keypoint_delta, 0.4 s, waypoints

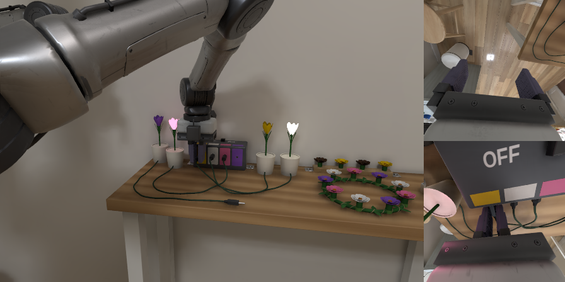R -39 262 757, 0 100 0, 98 0 -19, 11. L -358 100 704, 0 100 0, 98 0 -18, 94. Base. Camera 310, 0 28 96, 100 0 0

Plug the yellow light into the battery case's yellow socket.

R502500507510500499488500504 L500500500 B501500500
